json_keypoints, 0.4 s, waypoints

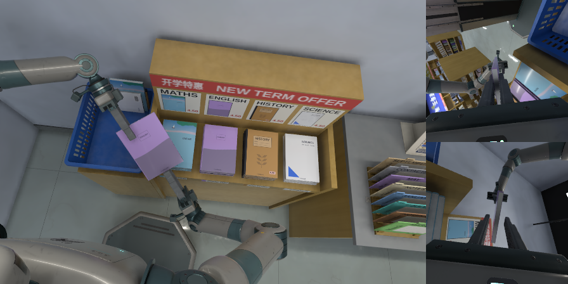R 398 -76 278, 53 61 58, -55 -27 79, 40. L 474 63 375, -54 -62 -58, 55 27 -79, 12. Base. Camera 194 -207 1248, 35 -1 -94, 21 -97 9
{"right": {"points": [334.2, -149.5, 207.9, 414.8, -67.9, 254.0, 381.8, -83.9, 301.3]}, "left": {"points": [538.1, 136.9, 444.4, 482.2, 67.1, 362.7, 464.9, 58.7, 388.0]}, "base": [0.0, 0.0, 0.000]}

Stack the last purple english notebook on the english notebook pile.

{"right": {"points": [354.2, -127.9, 228.5, 423.1, -50.8, 290.2, 412.1, -56.2, 306.0]}, "left": {"points": [539.5, 138.5, 443.7, 480.6, 66.9, 366.8, 469.0, 61.3, 383.8]}}
